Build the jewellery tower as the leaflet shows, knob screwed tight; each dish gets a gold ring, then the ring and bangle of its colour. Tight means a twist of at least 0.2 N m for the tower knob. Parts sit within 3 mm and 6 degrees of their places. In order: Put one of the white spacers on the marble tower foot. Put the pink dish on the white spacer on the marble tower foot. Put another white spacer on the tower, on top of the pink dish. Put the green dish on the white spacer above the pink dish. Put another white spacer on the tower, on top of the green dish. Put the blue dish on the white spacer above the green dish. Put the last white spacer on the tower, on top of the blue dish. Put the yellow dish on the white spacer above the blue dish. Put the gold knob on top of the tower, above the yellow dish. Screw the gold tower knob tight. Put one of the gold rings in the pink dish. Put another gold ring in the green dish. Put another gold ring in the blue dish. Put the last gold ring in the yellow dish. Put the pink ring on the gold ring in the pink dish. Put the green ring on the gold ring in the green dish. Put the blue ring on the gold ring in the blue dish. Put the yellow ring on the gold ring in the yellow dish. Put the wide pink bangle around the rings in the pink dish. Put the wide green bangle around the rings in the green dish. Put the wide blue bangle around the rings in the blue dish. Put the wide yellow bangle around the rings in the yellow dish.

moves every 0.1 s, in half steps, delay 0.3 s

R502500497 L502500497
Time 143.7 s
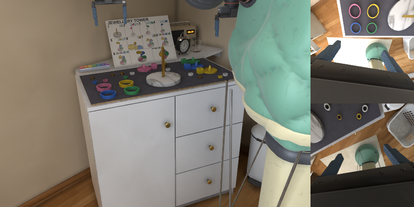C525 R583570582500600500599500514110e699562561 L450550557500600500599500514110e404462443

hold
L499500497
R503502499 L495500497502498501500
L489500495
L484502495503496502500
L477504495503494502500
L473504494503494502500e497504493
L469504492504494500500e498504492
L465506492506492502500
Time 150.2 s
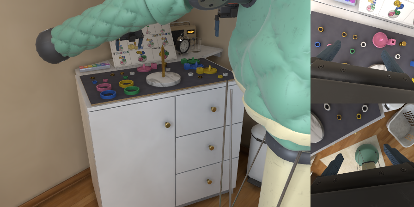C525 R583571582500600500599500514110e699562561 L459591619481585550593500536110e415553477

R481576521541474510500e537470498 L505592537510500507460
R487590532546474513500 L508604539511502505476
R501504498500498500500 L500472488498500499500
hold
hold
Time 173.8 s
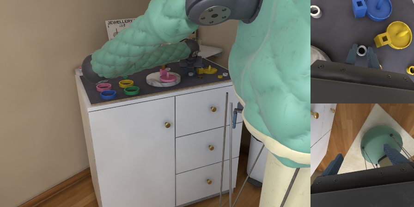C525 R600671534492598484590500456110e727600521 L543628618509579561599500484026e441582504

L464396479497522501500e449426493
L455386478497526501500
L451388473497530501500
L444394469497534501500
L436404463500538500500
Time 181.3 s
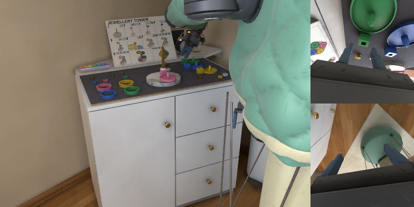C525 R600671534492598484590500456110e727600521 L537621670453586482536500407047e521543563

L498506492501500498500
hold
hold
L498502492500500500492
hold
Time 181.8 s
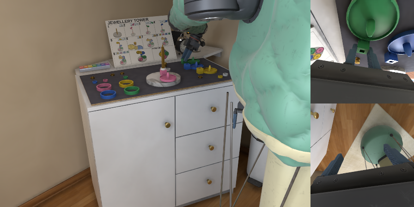C525 R600671534492598484590500456110e727600521 L537626670453587482536500407027e524546562

hold
L498494492
L497482491
L492462483
L486446467e442470501
L474434445
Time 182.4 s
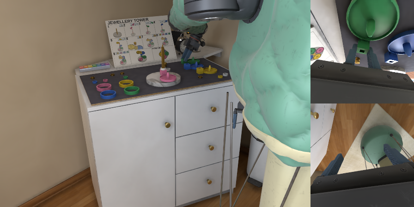C525 R600671534492598484590500456110e727600521 L537626670453586482536500407027e524546562

L463430424
L459430409
L454430401e380466465
L454428399e394432469
L451426395e401402469
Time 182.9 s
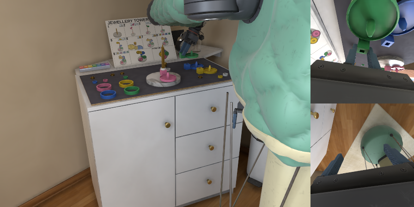C525 R600671534492598484590500456110e727600521 L532612660453587483536501407027e498538560

L453428396e415390466
Re495498504 L451428395e421386461
L454428399e428410456
L451430395e423436446
L451428395
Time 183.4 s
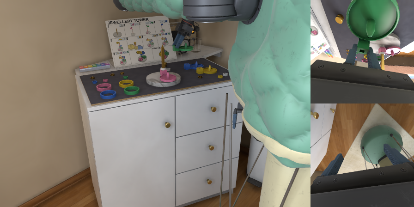C525 R600671534492598484590500456110e727601521 L521594635453587483535501407027e467519549

L453432400
L458446411e447450449
L464462420e464426456
L476490444e489434476
L488514466e498472492
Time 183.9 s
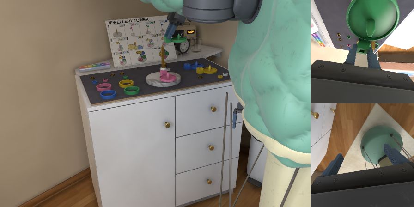C525 R600671534492598484590500456110e727601521 L509576609453587483536501407027e445501533

L497526486e506500506
L498524496500498500500
L498514499
L499504497
hold
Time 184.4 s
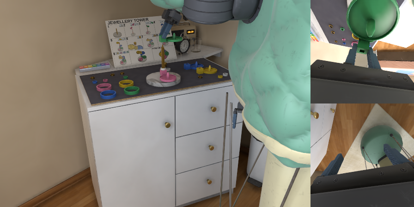C525 R600671534492598484590500456110e727600521 L503575597453587482536500407027e439490526

hold
hold
hold
L503506499
L504510500
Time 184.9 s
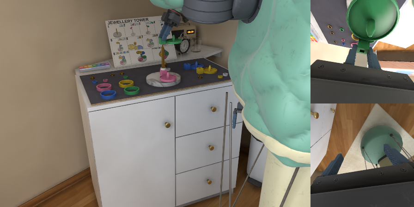C525 R600671534492598484590500456110e727600521 L503576597453587482537501407027e439491526

L503518499
L501526498
L499534497
L501540498
L501552498
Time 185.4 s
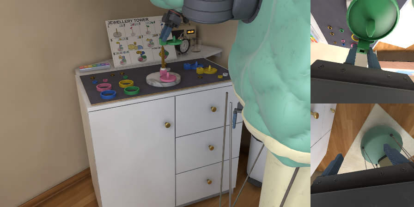C525 R600671534492598484590500456110e727600521 L504578597453587482537500407027e439492527

L501566498e516532520
L502574497e517534521
L501574498e517538521
L502570497e517542521
L502560497e514536516
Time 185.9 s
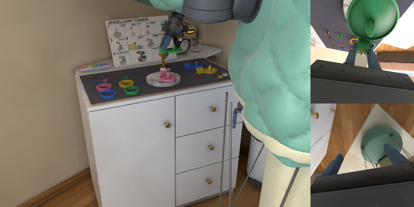C525 R600671534492598484590500456110e727601521 L503592597453587482537500407027e441499530

L501542498e511524512
L501524498
L501508498
hold
hold
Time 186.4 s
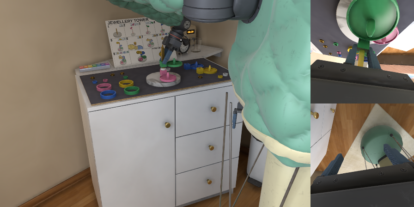C525 R600671534492598484590500456110e727601521 L503607597453587482537500407027e442506532

hold
L501500498498500499514
hold
hold
hold
hold
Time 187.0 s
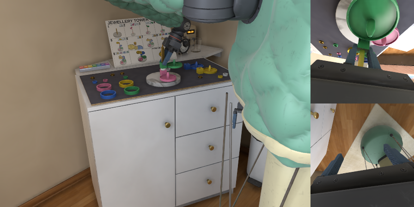C525 R600671534492598484590500456110e727600521 L503608597453587482537500407027e443506532

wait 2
L507494500
L512484503500500500504
L525468514501494498500
L532456528503484495500
L535458553510476485500
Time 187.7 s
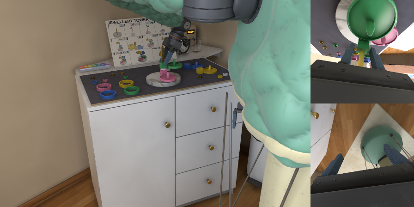C525 R600671534492598484590500456110e727600521 L504607597454587481537500407041e443506532

L528472575515472474500e509510508
L515500595524480456500e490528493
L505526603534490444500
L499554602541496436500
L500568600546496432500
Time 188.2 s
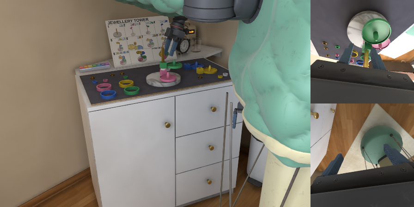C525 R600671534492598484590500456110e727600521 L512598610469593481552500415045e445505534

L503578588543494437500e471602464
L506574575538492448500e486594474
L509556553527494465500e499572487
L507536530517496480500e505550496
L504516512e508526503
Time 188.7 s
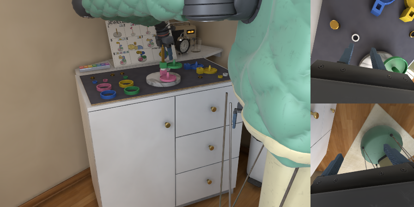C525 R600671534492598485590500456110e727600521 L512613636522596514556499417045e435524525

L502506501505498496500e507512504
hold
hold
L503510499
L503520499
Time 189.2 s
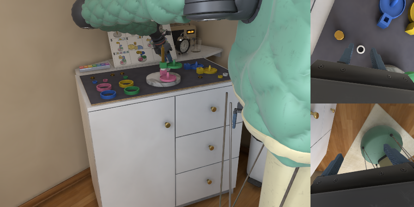C525 R600671534492598484590500456110e727600521 L513619641534591525559500419045e434533522

L501536498
L499542497
L502540497
L502526497500502500478
L501514498
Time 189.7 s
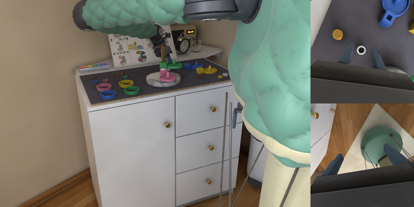C525 R600671534492598484590500456110e727600521 L513624641534591525559500419045e435535522

L501506498
hold
hold
hold
L501500498500498500496
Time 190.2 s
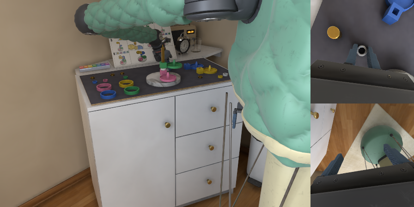C525 R600671534492598484590500456110e727600521 L513630641534591525558500419026e436539523

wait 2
L501490498
L500478496
L500456486e496480502
L497436475e485468493
L497416457e470458476
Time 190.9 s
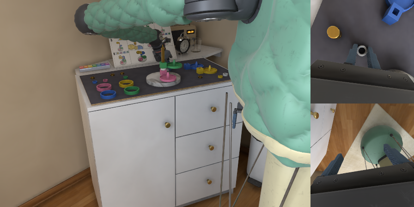C525 R600671534492598484590500456110e727600521 L513629641534591525559500419026e436539522

L495406445501500498500e464458467
L493396434e457456456
L492396428e458456451
L492398428e460456451
L491400425498500499500e463460450
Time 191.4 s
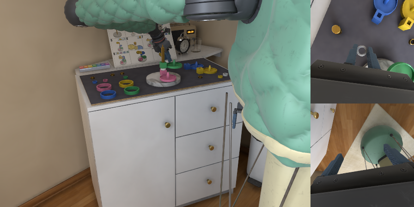C525 R600671534492598484590500456110e727600521 L512612634534590526559501419026e428529516

L490408420e464464446
Re495496504 L488426416496500502500e468468446
L484450418e470480447
L485476424499502502500e473494449
L489498443e482498465
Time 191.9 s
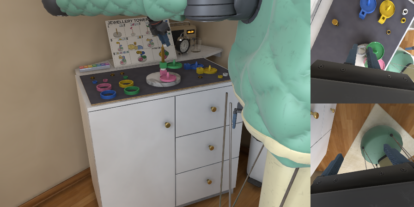C525 R600671534492598484590500456110e727600521 L510586615535590526560500420026e416518500

L493508462
L498510482
hold
hold
L503500499500502500500
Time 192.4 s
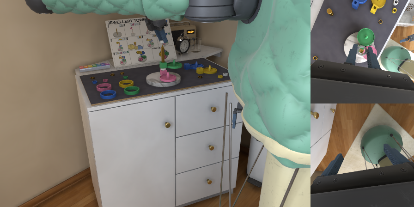C525 R600671534492598485590500456110e727600521 L506580599534591526559501419026e409514487

hold
hold
L502506497
L502510497
L502520497
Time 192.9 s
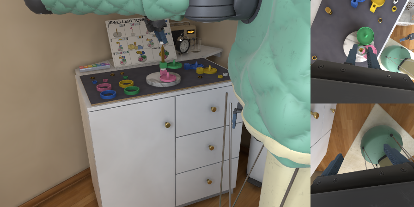C525 R600671534492598484590500456110e727600521 L506580598534591525558500419026e409515486

L503526499
L503534499
L503540499
L502554497
L502564497
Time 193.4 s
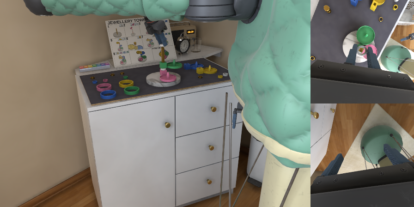C525 R600671534492598484590500456110e727600521 L506584598534591525558500419026e409516487

L502566497e510518518
L503560499
L503542499
L501526498500498500514
hold
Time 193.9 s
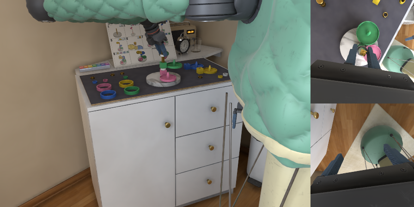C525 R600671534492598484590500456110e727600521 L506598598534591525558500419026e410521488

hold
hold
hold
hold
hold
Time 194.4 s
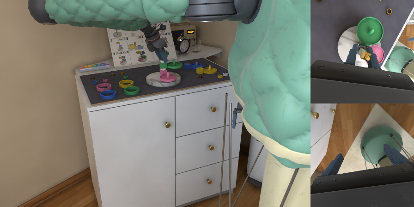C525 R600671534492598484590500456110e727601521 L506604598534591525559500419026e410523489

hold
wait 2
L506494502499502502500
L511488509498502503508
L524478525496504507500
L537472538492506512500
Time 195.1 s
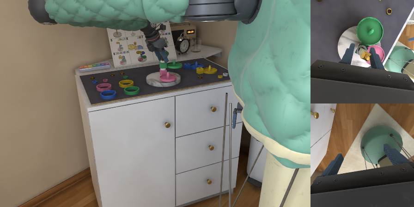C525 R600671534492598484590500456110e727601521 L506604598534591525559500419040e410523489

L553472554488510518500
L562480566485512524500e581472626
L564492577485516526500
L564506585487518527500
L561530582489516524500
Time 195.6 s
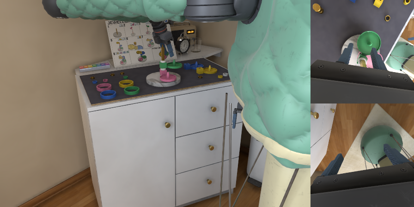C525 R600671534492598484590500456110e727601521 L514598608526595517554500416048e417520502

L558542580491514521500
L556556579494514517500e615522598
Re496502502 L555562574494510513500e614528588
L548560562496506509500
L542556553499506509500
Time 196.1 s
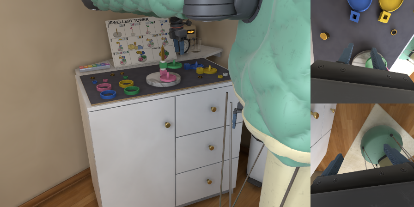C525 R600671534492598484590500456110e727600521 L529604630508600503541500409048e442518532

L524538537500504507500
L515526521
L502512508
hold
hold
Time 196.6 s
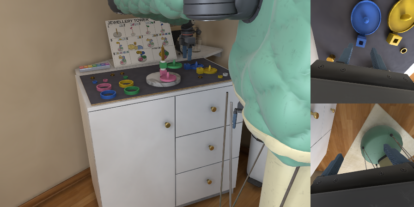C525 R600671534492598484590500456110e727601520 L540616644500600499536499407048e464524548

hold
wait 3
L497500498
hold
hold
hold
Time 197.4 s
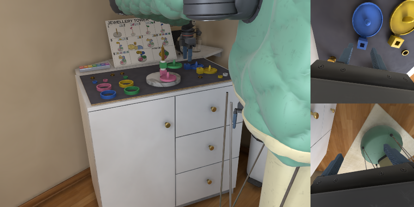C525 R600671534492598484590500456110e727601520 L540617645500600500536500407048e466525548

L499510497
L499520497
L500534496
L499542497e522524510
L499540497
L498526499500502500474
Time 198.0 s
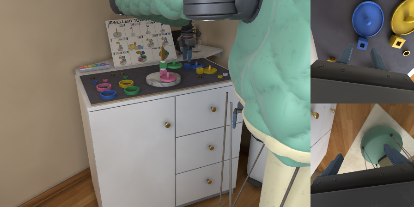C525 R600671534492598484590500456110e727601520 L540619645500600500536500407048e466526548

L499514497
L499506497
hold
hold
hold
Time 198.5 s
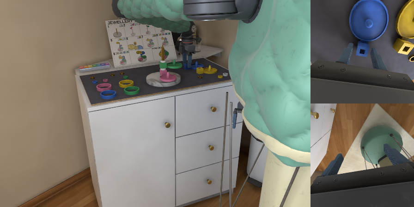C525 R600671534492598484590500456110e727601520 L540627645500600499535500407042e468530549

L499500497502500501492
hold
hold
hold
L498492499
L498482496500498500500
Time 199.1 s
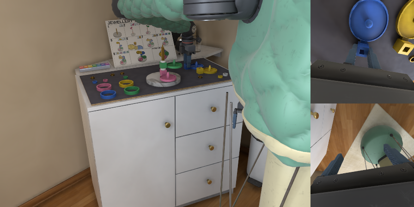C525 R600671534492598484590500456110e727601520 L540627645499600500536500407027e468530549

L492462487501490498500
L482444476501478498500
L468428460500462500500e458462477
L457422441498448499500e442456467
L447418430498436499500e431454455
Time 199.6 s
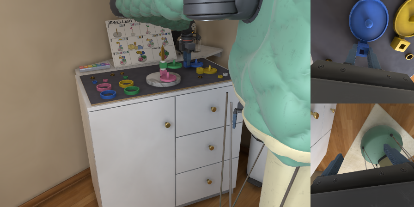C525 R600671534492598484590500456110e727601520 L539622643500600501540501408027e466528548

Re495498504 L442420424498430499500e430458450
L441414421498424499500e427456443
Re497506505 L441420419498424499500e431460441
L441420421498426499500e436464440
L441416421497426501500e436458433
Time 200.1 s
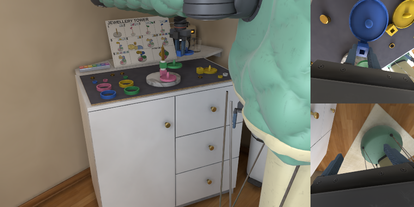C525 R600671534492598484590500456110e727600520 L527601628500600501580501440027e448516537

L442416420498424499500
L446424422498428499500
L451438432498436499500
L459462445499448502500e471480457
L473492464499464502500e481496474
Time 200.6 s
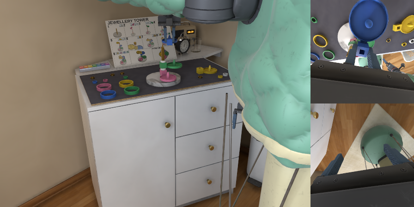C525 R600671534492598484590500456110e727601520 L512580608500600501600500503027e429505518

L489514481499480502500e496504495
L497528491
L500522496500498500500
L502512497
hold
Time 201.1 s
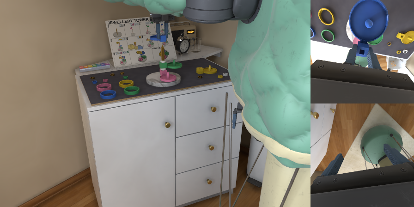C525 R600671534492598484590500456110e727601520 L504576598500600500593500537027e420502506

hold
hold
hold
hold
L504500500
L506500499
